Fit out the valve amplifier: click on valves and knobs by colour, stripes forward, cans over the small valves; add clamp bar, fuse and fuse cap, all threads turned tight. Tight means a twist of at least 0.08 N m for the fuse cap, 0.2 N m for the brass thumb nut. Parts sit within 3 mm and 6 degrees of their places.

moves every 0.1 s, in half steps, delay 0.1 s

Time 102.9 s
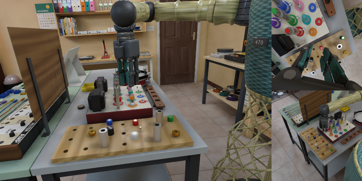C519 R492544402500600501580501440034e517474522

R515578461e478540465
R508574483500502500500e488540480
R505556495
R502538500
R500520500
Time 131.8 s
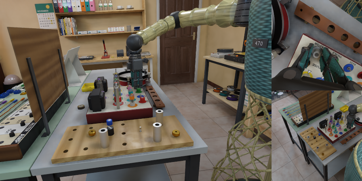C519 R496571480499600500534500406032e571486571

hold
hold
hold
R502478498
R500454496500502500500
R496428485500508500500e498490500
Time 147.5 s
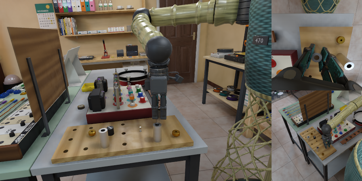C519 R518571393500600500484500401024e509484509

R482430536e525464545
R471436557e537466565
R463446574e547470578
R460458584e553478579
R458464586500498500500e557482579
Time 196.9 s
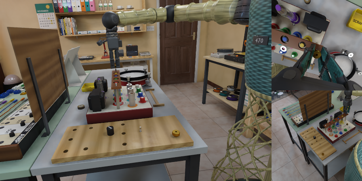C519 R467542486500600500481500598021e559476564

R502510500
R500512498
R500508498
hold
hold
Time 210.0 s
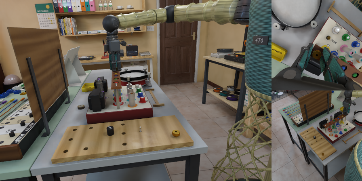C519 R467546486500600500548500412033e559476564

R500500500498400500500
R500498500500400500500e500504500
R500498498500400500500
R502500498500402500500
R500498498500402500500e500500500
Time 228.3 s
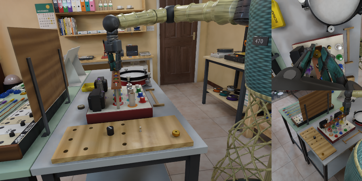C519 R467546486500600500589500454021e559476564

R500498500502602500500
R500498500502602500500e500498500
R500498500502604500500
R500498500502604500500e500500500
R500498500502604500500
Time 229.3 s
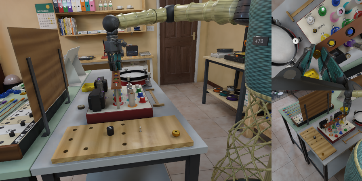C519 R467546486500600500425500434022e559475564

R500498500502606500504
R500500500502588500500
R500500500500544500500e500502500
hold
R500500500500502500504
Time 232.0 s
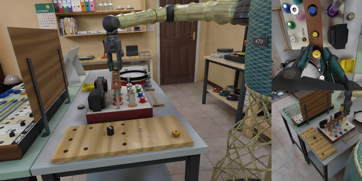C519 R467546487500600500403500525034e559475564

hold
hold
R500498496
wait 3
R502478498
R505458495500496500500e504496502
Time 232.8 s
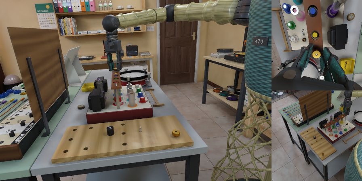C519 R467546486500600500403500525034e559475564

R510454481502486500500
R518464466502478500500
R523480454500470500500
R526496449498464500500
R528506449500462500500
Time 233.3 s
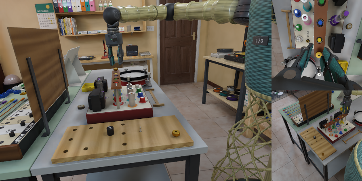C519 R471536480500600500400500510034e558472563

R528508449500464500500e485502490
R526510447500464500500e483506490
R526510447500464498500
R528510447498462498500
R528510449498462500500
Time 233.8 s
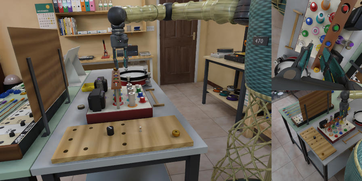C519 R478539466500600500403500475034e553472560

R528510449500464500500
R528508447500464500500e476506483
R529510445500464500500
R528510449498464500500
R526508449498464500500
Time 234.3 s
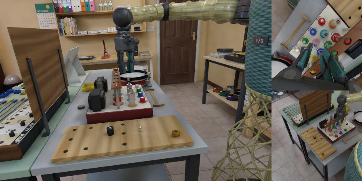C519 R486542452500600500418500443034e547472555

R528510449500464498500
R528510447500462500500e471500474
R526510447500462500503e469506472
R528510447500464500500
R528510447498464500500
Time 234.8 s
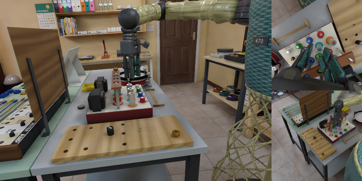C519 R494545438500600500443500418036e539472549

R528510447498464500500
R528510449500464498500e468504468
R528510449500464498500e466506464
R528510449500464500500e468502464
R528510447498462500500e468502462
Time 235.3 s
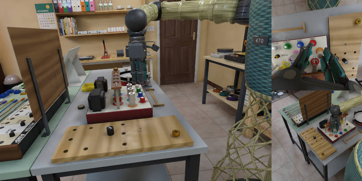C519 R502548424500600500475500403037e530472539

R528508447498462500500e468506462
R526510447500464500500
R526510449500464500500
R528510447500464500500
R528508449500464500500e469504454
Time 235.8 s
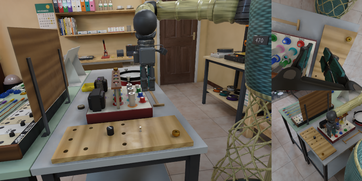C519 R509551410500600500510500400037e521472528

R528510449498462500500e471510454
R528510449498462500500e471510452
R528510447500464500500e470506450
R528510447500464500500e470506444
R528510447500464500500e472504446
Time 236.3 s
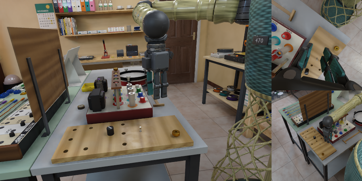C519 R517553396500600500544500410037e512474514

R528510449498464500500e476506447
R528514449498464498500e476510445
R528516449500464498500e475510439
R528528449500464500500e477518441
R528542451500466500500
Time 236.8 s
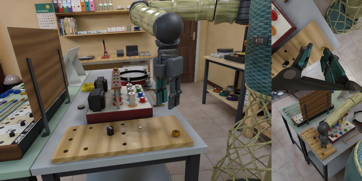C519 R525557382500600500572500430037e505475498

R520552464500474500500
R513558479498484500500e489536471
R507552491498492500500e493538489
R502538498e497524494
R500524502e498516498
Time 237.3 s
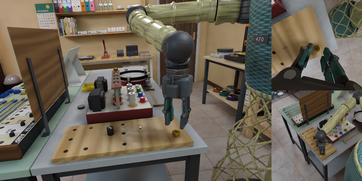C519 R530570373500600500585500447037e501483487

R498508500
hold
R500502500
R500502500
hold
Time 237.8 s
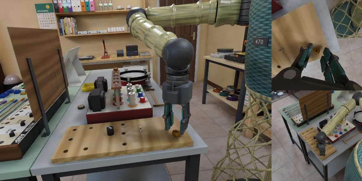C519 R529574374500600500585500447037e501486487

hold
R500508500500492500500
R500518500500484500500
R500524500500486500500
R500524500500492500500e500518498
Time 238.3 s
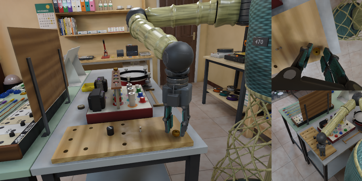C519 R529577374500600500588500453037e501486486

R500518500e500516500
R502512500e500508498
Re500502500
R500500498
hold
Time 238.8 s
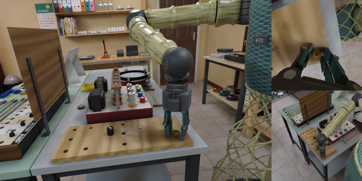C519 R530580374501600500589499455037e501488486

hold
R500498500500500502478
hold
hold
hold
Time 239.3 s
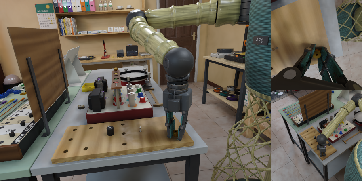C519 R530580374500600500589500455021e501489486

hold
R500500500500500500492
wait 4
R500502500
hold
hold
R498480502500498498500e502490502
R496458502500496498500e501474506
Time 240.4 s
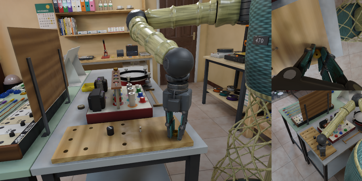C519 R529580374500600500589500455021e501488486

R491434505500486500500e504458515
R484422512500476500500e509450523
R478428516500470500500e509452527
R478446518500466500500e511466529
R474454519500464500500e511466523
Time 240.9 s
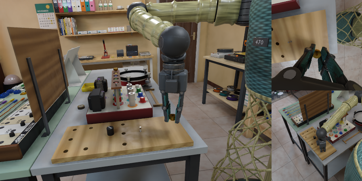C519 R526564376500600500596500471021e503478491

R478468520502462498500e510478521
R476468519500462500500e511478523
R476474519500464500500e511486523
R476476519500464500500e511486523
R474478519500464500500e511488523
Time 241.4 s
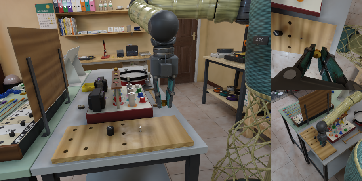C519 R519554382500600500600500505021e506471499

R476480517500464500500e510492519
R476480517500464500500e510492519
R476482519500464500500e511488523
R476484519500464500500e511492523
R476486519500464500500e510498519
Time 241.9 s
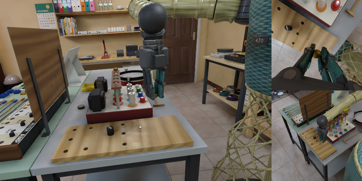C519 R512549387500600500592500539021e509469505

R476488519500464500500e510498519
R476488519500464500500e510496519
R476488519500464500500e510496517
R476488519500464500500e510500519
R478488518500464500500
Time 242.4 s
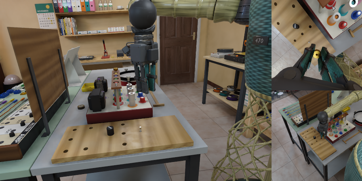C519 R505545392500600500573500568021e512468511

R476488517500462500500
R476488519502462500500
R476488519500464500500e510500519
R476488519500464500500e508506515
R476488519500464500500e508502515
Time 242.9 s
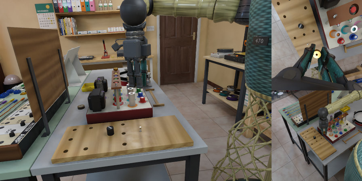C519 R499542397500600500545500589021e514467516

R476488519500464502500e509500513
R478488518500464502500e509498513
R476488519500464500500e509498513
R476488519500464500500e509500513
R476490519500464500500e508504515
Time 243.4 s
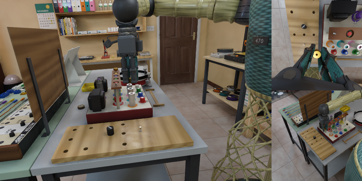C519 R492539403500600500512500599021e517467520

R478488518500464500500
R476488517500464500500
R476488517500464500500
R476488519500462500500e507502511
R476488519500464500500e507504511
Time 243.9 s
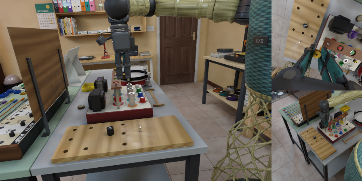C519 R485536408500600500477500597021e519467523

R476490519500464500500e507502511
R478490518500464500500e505504509
R478494518500466500500
R480508516502472500500
R485518510502478500500
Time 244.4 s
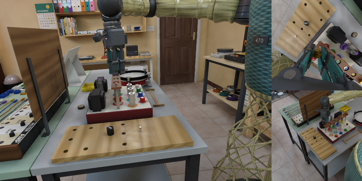C519 R478533413500600500446500584021e520468526

R493526505500488500500
R498528502
R500520498
R502512498
Re502510504
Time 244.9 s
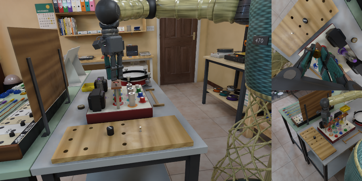C519 R476539415500600500437500578021e520470526

R500502500
R500502500
hold
hold
hold
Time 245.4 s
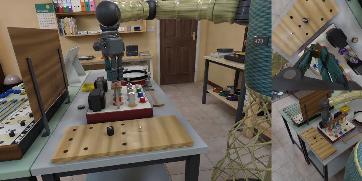C519 R476541415500600500437500578021e520471526

hold
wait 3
R500504500500498500500
R500508500
R500510498
R500508498
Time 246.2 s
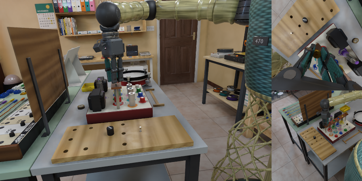C519 R476542415500600500437500577021e520472526

R500510500
R500512500
R500510500
hold
hold
